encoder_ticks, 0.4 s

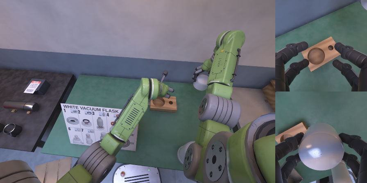R joints 30 8 86 16 123 143 -137, 509 -447 298, 0 0 -100, -64 -77 0, 59, tips 20 -37 146, 18 38 146, -18 40 146, -18 -39 146. L joints -45 -16 73 60 154 87 -115, 495 -211 286, 48 -48 -74, -70 -71 0, 46, tips 18 31 147, 18 -31 147, -18 -31 147, -18 31 147. Torso joints 831. Base. Camera 113 -15 846, 56 -7 -82, -14 -99 0
2392,2140,3032,2234,3452,3681,484,59,20,-37,146,18,38,146,-18,40,146,-18,-39,146,1537,1864,2874,2727,3806,3036,739,46,18,31,147,18,-31,147,-18,-31,147,-18,31,147,831,0,0,2048

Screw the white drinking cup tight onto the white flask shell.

2393,2129,3044,2236,3449,3684,481,44,19,-7,136,19,-6,130,-17,-7,129,-16,5,131,1534,1857,2878,2733,3803,3038,740,45,18,31,147,18,-31,147,-18,-31,147,-18,31,147,831,-70,25,2049
